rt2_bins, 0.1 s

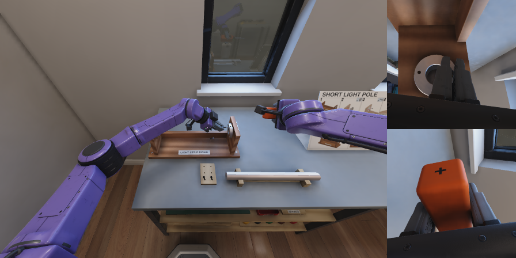R 559 -324 267, 79 -26 -55, 57 0 82, 46. L 622 -131 126, 18 -71 -68, 97 1 24, 8. Base. Head 0 45. Camera 132 -1 605, 71 0 -71, 0 -100 0

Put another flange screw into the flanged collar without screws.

0 128 128 128 128 128 128 157 120 128 127 127 128 128 254 128 128 128 128 128
